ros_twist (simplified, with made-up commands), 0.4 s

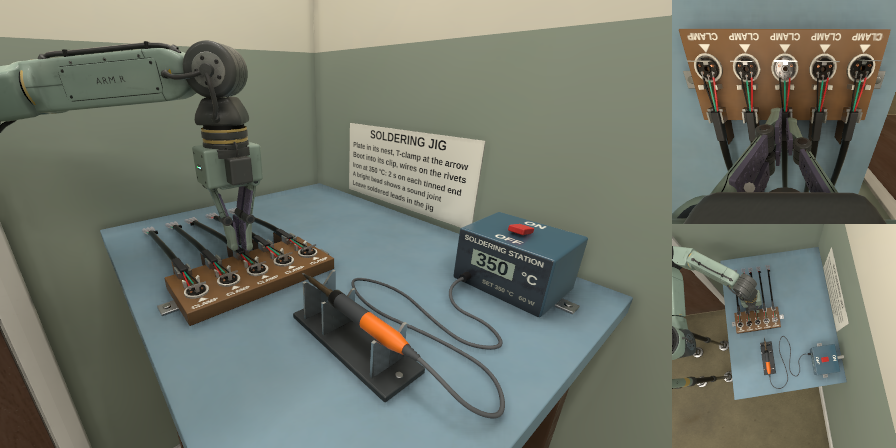R 549 138 50, 0 0 -100, -100 8 0, 5. Base. Camera 325 -343 283, 62 68 -38, 74 -68 0

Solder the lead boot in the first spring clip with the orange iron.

twist: {linear: {x: 0.002, y: -0.127, z: 0.104}, angular: {x: 0.31, y: 0.10, z: -0.08}}
gripper: {position: 0.043}
cmd_vel: {linear: {x: 0.000, y: 0.000}, angular: {z: 0.000}}
